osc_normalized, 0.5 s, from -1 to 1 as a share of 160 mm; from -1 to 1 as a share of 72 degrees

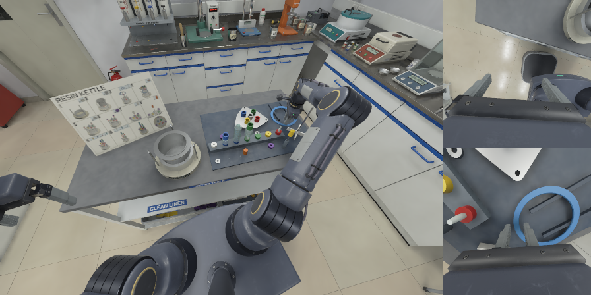R 471 -601 51, 8 -2 -100, 84 -54 8, 28. L 271 339 286, 0 0 -100, 0 -100 0, 110. Base. Head -22 55. Camera 39 -28 659, 53 -21 -82, -37 -93 0

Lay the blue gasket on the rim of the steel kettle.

[0.000, -0.001, -0.142, 0.001, 0.002, 0.000, 1.00, 0.001, -0.003, 0.000, 0.000, 0.000, 0.000, -1.00, 0.000, 0.000, 0.000, 0.000, 0.000]
